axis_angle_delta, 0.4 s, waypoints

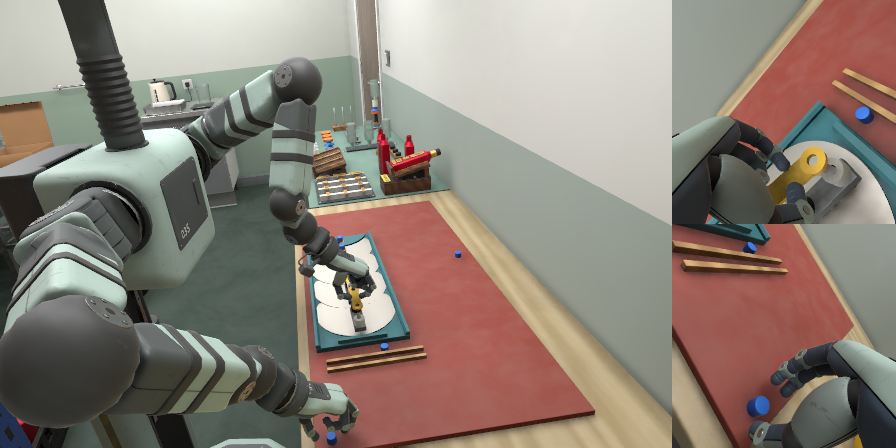R 362 -209 841, 0 0 -100, 91 42 0, 34, tips 13 16 104, 20 63 105, 5 62 105, -8 34 55. L 403 78 887, 0 -5 -100, -99 -17 1, 7, tips 15 -24 91, 15 -51 92, 5 -37 54, -8 -35 49. Base. Camera 466 -693 1434, -10 90 -43, 99 6 -10

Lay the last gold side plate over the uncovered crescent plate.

right position: 0.0 0.1 0.0; rotation: -0.96 0.29 -0.08 0.1; gripper: 3.4; thumb: 0.0 0.0 0.0; index: 0.0 0.0 0.0; middle: 0.0 0.0 0.0; ring: 0.0 0.0 0.0
left position: 0.1 0.1 -1.4; rotation: -1.00 0.00 -0.06 7.6; gripper: 0.0; thumb: -0.1 -0.2 -0.1; index: 0.0 0.5 -0.2; middle: 0.0 0.0 0.1; ring: 0.0 0.1 0.1
base: 0.0 0.0 0.0
